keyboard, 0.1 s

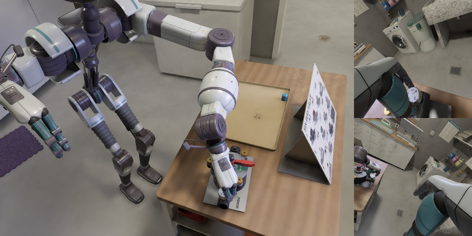R -408 502 491, 0 100 0, 77 0 -64, 119, tips 21 -14 152, 30 130 154, 6 130 155. L 63 897 523, 2 100 1, -39 0 92, 21, tips 21 -29 153, 22 -88 155, 9 -54 85. Base. Camera 1795, -8 69 72, 99 12 0

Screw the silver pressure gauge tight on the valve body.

L> e2 x15 middle 0 0 -2
